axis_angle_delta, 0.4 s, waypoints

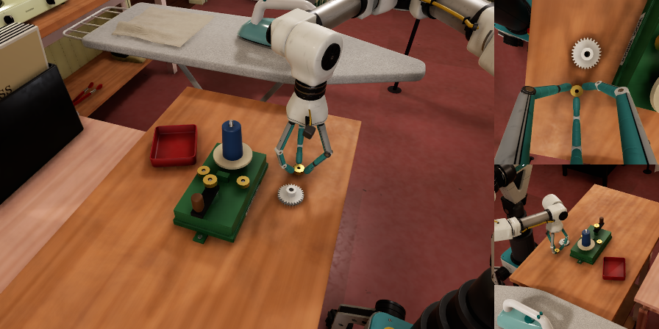R 433 -146 23, 0 0 -100, 99 -15 0, 27, tips 0 -19 199, 17 10 199, -18 10 199. Camera 286 424 598, 32 -64 -70, -90 -44 -1

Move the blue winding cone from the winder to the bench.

position: 5.3 3.1 13.7; rotation: 0.01 0.00 -1.00 24.7; gripper: 5.7; thumb: 0.0 -1.6 0.0; index: 1.3 0.8 0.0; middle: -1.2 0.7 0.0
